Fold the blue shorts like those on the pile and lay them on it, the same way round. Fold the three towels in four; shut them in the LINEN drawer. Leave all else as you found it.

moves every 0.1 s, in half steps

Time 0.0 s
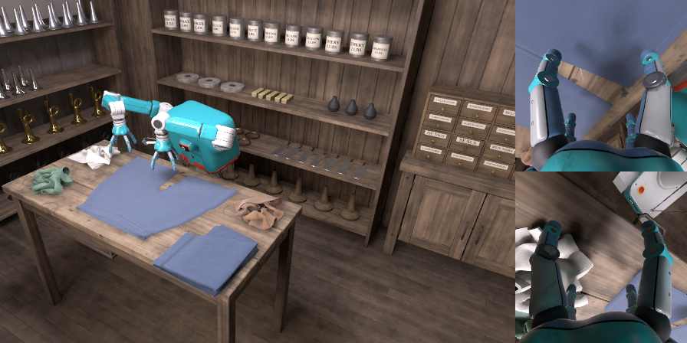C530 R327729708500600500573500431126t500427623i572500623m500572623r428500623e296689772 L398719646500600500428500569126t500573623i573500623m500427623r427500623e469678637

R501498501 L501498501
hold
R501494501 L501494501
R501484501e500502497 L501484501e499502496
R503472503499500501500e499500496 L503472503499500501500e496498493
R503464503e502490496 L503464503e497488494
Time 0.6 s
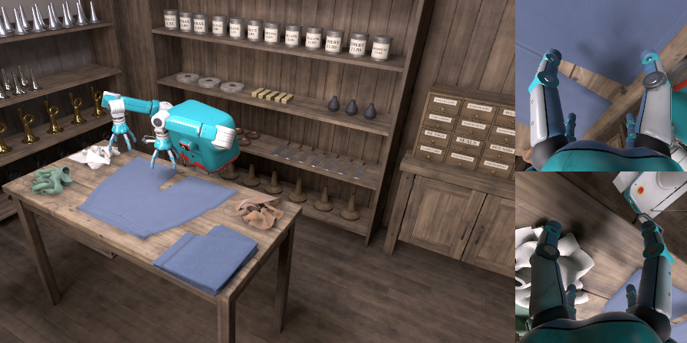C530 R327726708500600499573500431126t500427623i572500623m500572623r428500623e296689772 L398716646500600500428500569126t500573623i573500623m500427623r427500623e469678636

R503454503e506478497 L503454503e496478498
R501446501e507474496 L501446501e494474500
R501446501e507470496 L501446501e493472501
R501454501e507470499 L501456501e496470501
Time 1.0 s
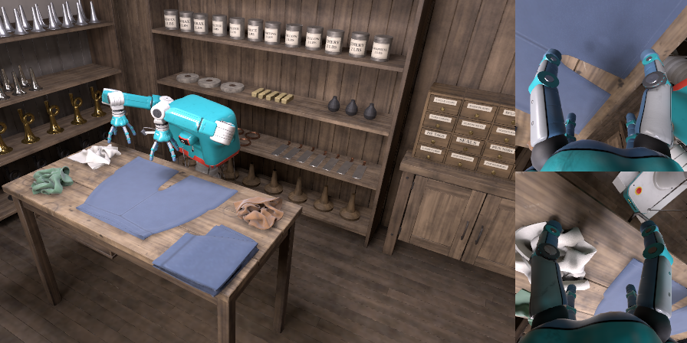C530 R327715708500600499573499431126t500427623i572500623m500572623r428500623e297683771 L398705646500600500428500569126t500573623i573500623m500427623r427500623e468672636

R500458500e507470499 L501458501e497468503
R500458500e506468500 L500458500e497468503
R501458501e506468500 L501456501e499468501
R501456501e506466500 L501456501e499466501
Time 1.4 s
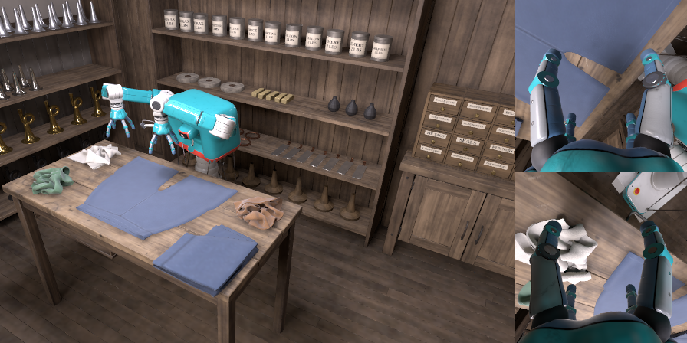C530 R327706708500600499573500431126t500427623i572500623m500572623r428500623e299676771 L398696646500600500428500569126t500573623i573500623m500427623r427500623e467665637

R501456501e506464500 L501456501e498464504
R501458501e506466500 L501458501e497468503
R501458501e506468500 L501458501e497468503
R501460501e506468500 L500460500e499468501
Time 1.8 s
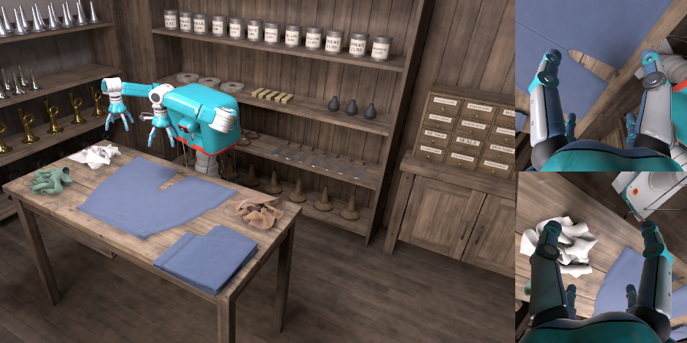C530 R327697708500600499573499431126t500427623i572500623m500572623r428500623e300668771 L398688646500600500428500569126t500573623i573500623m500427623r427500623e467658637

R501458501e506468500 L501458501e497466503
R500458500e504470499 L501460501e499468501
R501456501e506468497 L501456501e496468501
R501458501e504468499 L500456500e496468501
